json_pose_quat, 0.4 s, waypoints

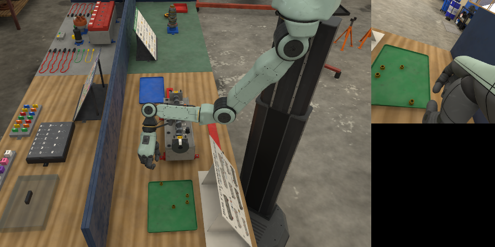R 429 -389 121, -6 19 -98, 96 28 0, 8, tips 22 37 128, 24 76 130, 8 52 89, -14 49 80. Base. Camera 1145 248 1247, -62 -41 -67, -56 83 2
{"arm": {"position": [0.429, -0.389, 0.121], "rotation": [0.079, -0.597, -0.796, -0.059], "gripper": 0.008, "thumb": [0.022, 0.037, 0.128], "index": [0.024, 0.076, 0.130], "middle": [0.008, 0.052, 0.089], "ring": [-0.014, 0.049, 0.080]}, "base": [0.000, 0.000, 0.000]}

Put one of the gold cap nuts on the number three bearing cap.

{"arm": {"position": [0.448, -0.310, 0.087], "rotation": [0.102, -0.413, -0.904, -0.049], "index": [0.023, 0.075, 0.130], "middle": [0.007, 0.053, 0.089]}}
